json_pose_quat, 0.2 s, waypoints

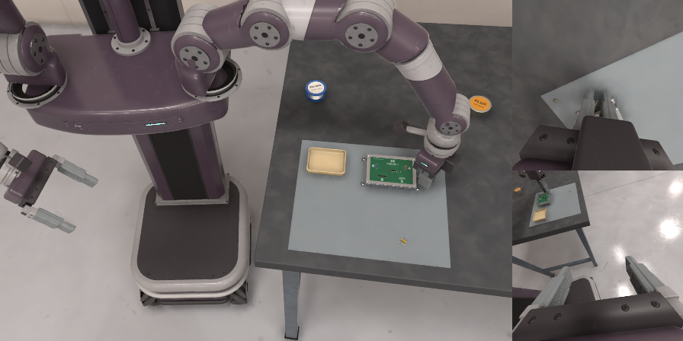R 329 -61 184, 17 73 -66, 97 -23 0, 94. L 194 663 18, 2 1 -100, 72 -70 0, 15. Camera 809 336 999, -55 -6 -83, 0 100 -6
{"right": {"position": [0.329, -0.061, 0.184], "rotation": [0.254, -0.715, -0.566, -0.323], "gripper": 0.094}, "left": {"position": [0.194, 0.663, 0.018], "rotation": [0.003, -0.921, -0.390, -0.011], "gripper": 0.015}}

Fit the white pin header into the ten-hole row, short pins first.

{"left": {"position": [0.193, 0.662, 0.013], "rotation": [0.005, -0.921, -0.389, -0.012]}}
